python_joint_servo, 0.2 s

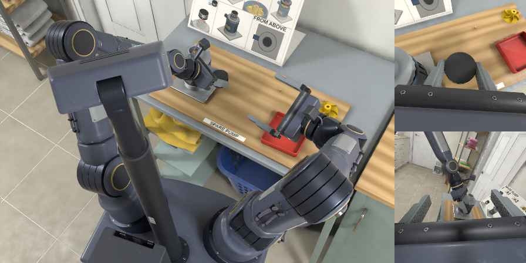R joints 19 -9 -7 132 69 79 25, 331 -141 361, 37 92 -7, 85 -31 42, 110. L joints -6 29 7 115 14 3 131, 519 53 164, 53 -45 -72, -64 -77 0, 53. Torso joints 567. Camera -342 -284 1244, 50 26 -83, 35 -93 -8
right.servo_j([0.338, -0.152, -0.121, 2.305, 1.202, 1.380, 0.440])
right.gripper.move(0.110)
left.servo_j([-0.102, 0.498, 0.119, 2.008, 0.243, 0.051, 2.288])
left.gripper.move(0.053)
torso.move(0.567)

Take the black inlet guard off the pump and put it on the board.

left.servo_j([0.040, 0.634, 0.233, 2.032, 0.215, -0.094, 2.218])
left.gripper.move(0.043)
